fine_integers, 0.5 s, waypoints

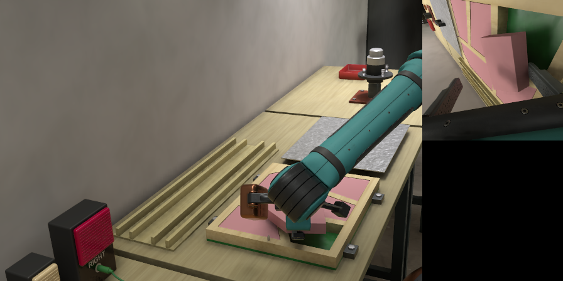R 481 411 84, 20 -79 -57, -16 55 -82, 110. Base. Camera 220 1420 646, 38 -85 -36, -92 -39 -6
48134,41148,8427,-3564,26712,-13912,11000,0,0,0

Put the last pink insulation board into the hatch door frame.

48024,41255,7583,-3668,28522,-10300,11000,0,-2,0
